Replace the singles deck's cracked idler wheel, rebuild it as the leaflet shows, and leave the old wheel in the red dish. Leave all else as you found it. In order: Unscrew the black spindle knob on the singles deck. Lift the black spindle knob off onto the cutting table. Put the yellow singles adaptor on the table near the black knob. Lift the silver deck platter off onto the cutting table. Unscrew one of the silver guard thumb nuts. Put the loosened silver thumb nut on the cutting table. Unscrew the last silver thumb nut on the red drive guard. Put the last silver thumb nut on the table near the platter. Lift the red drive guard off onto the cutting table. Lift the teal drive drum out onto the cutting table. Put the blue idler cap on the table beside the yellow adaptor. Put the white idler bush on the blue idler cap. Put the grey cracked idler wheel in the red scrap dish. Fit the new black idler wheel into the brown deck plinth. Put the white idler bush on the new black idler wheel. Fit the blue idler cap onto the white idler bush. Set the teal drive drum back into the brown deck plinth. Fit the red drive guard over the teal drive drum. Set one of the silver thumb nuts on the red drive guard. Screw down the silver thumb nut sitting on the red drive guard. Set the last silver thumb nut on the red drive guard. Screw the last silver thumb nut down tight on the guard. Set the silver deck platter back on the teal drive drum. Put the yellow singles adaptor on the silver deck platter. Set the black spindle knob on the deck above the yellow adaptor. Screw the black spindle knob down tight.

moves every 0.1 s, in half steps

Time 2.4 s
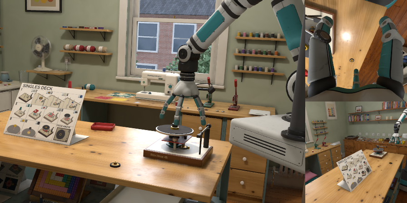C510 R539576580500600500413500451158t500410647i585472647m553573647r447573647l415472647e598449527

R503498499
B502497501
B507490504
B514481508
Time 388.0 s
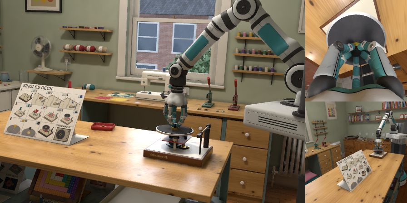C510 R535598647500600500597500475024t500481647i519494646m511516646r488516646l481494646e598465608

Rt500510495i489504494m490490493r507490494l515505492
Rl514505492
Rt500504498i495502498m496495497r503496498l507502497
Rt500499500i501500500m500501500r500501500l499500500
Rm500501500
Rm500501500r499501500
Rt500500499i501500500m500501500l499500500
R503498499t500499500i502499500m501502500r499502500l498500500
Rt500498500i503499500m502502500r499502500l497499500
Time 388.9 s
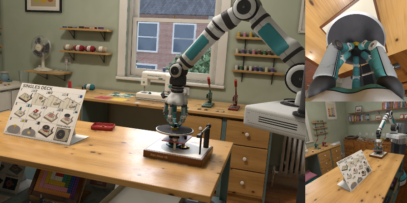C510 R535598647500600500597500475029t500478647i521493647m512518647r487518646l478493647e599465608

Rt500498500i502499500r499501500l498499500
Rm501501500
hold
R503498499500468500500r500501500
R503498499500426500500
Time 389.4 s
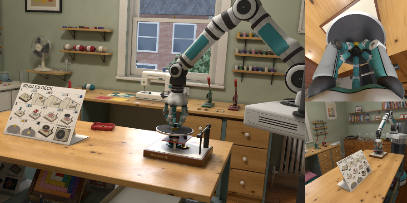C510 R535598647500600500599500484031t500476647i523492647m514520647r486519646l477492647e599465608

R503498499500400500500m501500500
R502498501500394500500t500499500
R502498501499394502500
R503498499499394502500
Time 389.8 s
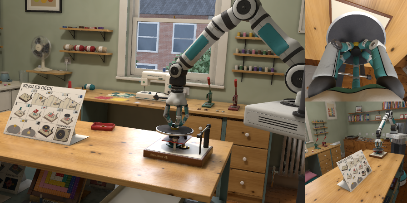C510 R535598647500600500582500557033t500476647i523492647m514519647r486520646l477492647e598465608

R504498501500392500500
R503498499500392500500
R503498499500394500500
R503498499500394500500
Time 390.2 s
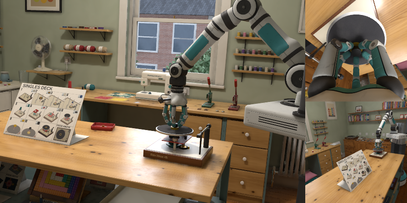C510 R535598647500600500517500598033t500475647i523492647m515519647r486520646l477492647e598465608

R503496499500392500500
R503496499500392500500
R503498499500394500500
R503498499500394500500
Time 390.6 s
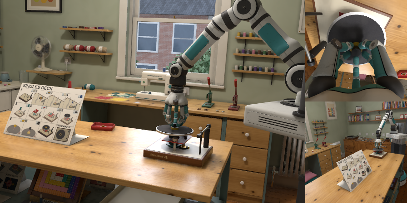C510 R535598647500600500450500586033t500475647i523492647m515519647r486520646l477492647e599465608

R503498499500394500500
R503498499500392500500
R503498499500392500500
R504498501500394500500
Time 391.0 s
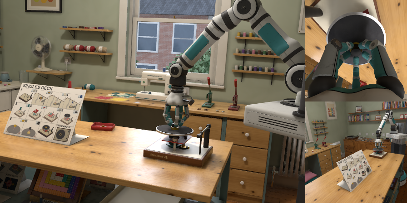C510 R535598647500600500401500515033t500475647i523492647m515519647r486520646l477492647e599465608

R504498501500394500500
R503498499500394500500
R503498499500392500500
R503498499500392500500
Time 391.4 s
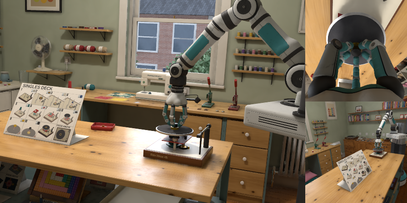C510 R535598647500600500420500440033t500475647i523492647m515519647r486520646l477492647e599465608

R503498499500394500500
R503498499500394500500
R503498499500392500500
R503498499500392500500
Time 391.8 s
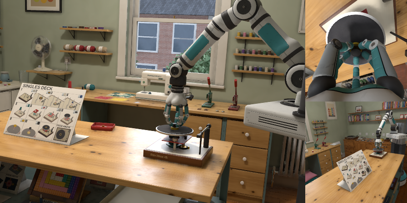C510 R535598647500600500487500401033t500475647i523492647m515519647r486520646l477492647e599465608

R503498499500394500500
R503498499500394500500
R503498499499404502500
R502498501499442502500
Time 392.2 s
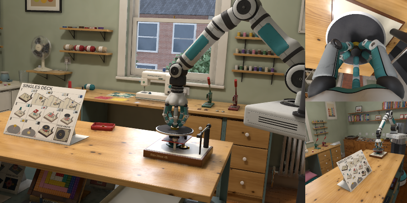C510 R535598647500600500559500420033t500475647i523492647m515519647r486520646l477492647e599465608

R503496502500480500500
hold
R503498499
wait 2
R503500499
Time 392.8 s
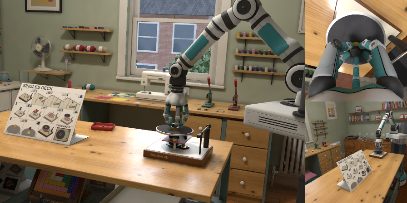C510 R535598647500600500566500425033t500475647i523492647m515519647r486520646l477492647e598465608

hold
hold
Rt500501500i499500500m499500500l501501500
Rt500504500i496501500m497497500r502497500l504502500
Rt500506500i495502500m497496500r502496500l505502500
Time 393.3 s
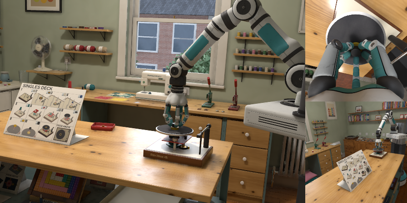C510 R535598647500600500566500425029t500478647i521493647m513518647r487519646l479493647e598466608

Rt500506500i495502500m497496500l506502500
Rt500502500i498501500m497496500r503496500l502501500
Rt500504498i494502497m497496498r503496498l506502497
Rt500508495i488504493m493490494r507491494l512504493
Rt500513493i482506490m490486490r510486490l518506489
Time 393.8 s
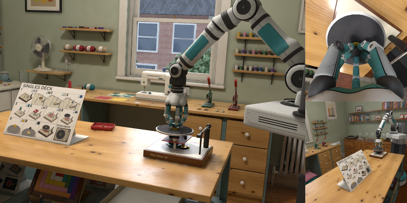C510 R535598647500600500566500425024t500480647i519494647m511516647r488517647l481494647e598466608

Ri483505490
R503498499502526501500l517505490
R503496499502570501500t500511494i484506491
R503496499500598500500r509488492
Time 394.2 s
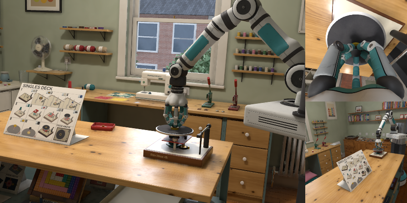C510 R535599647500600500547500412023t500481646i518493646m511515646r489516646l481495646e598465608

R503496499499606502500
R503496499500606500500
R503496499500608500500i485507491l517503491
R503496499500608500500
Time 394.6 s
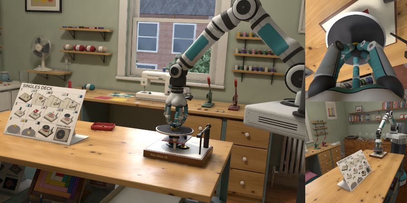C510 R535599647500600500470500405023t500481646i518493646m511515646r489516646l481495646e598466608

R503496499500608500500
R503496499500606500500
R503496499500606500500
R503496499500608500500
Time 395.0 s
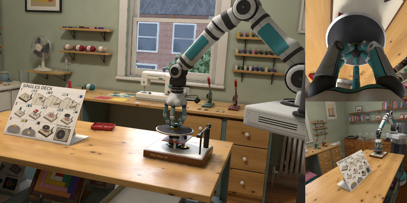C510 R535599647500600500416500446023t500481646i518493646m511515646r489516646l481495647e598466608

R503496499500608500500
R503496499500606500500
R503496499500606500500
R503496499500608500500
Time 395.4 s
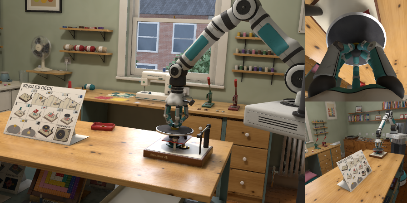C510 R535599647500600500405500532023t500481646i518493646m511515646r489516646l481495647e598466608

R503496499500608500500i485508491m490488491l517502491
R503496499500608500500
R503496499500606500500
R503496499500606500500
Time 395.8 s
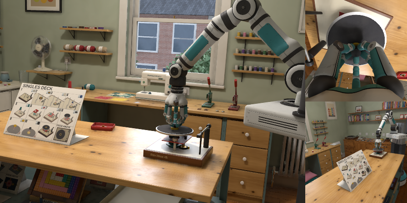C510 R535599647501600500456500590023t500481646i519494646m511516646r488516646l482494646e598466608

R503496499500608500500
R504496501502608501500
R504496501502608501500
R503496499500606500500
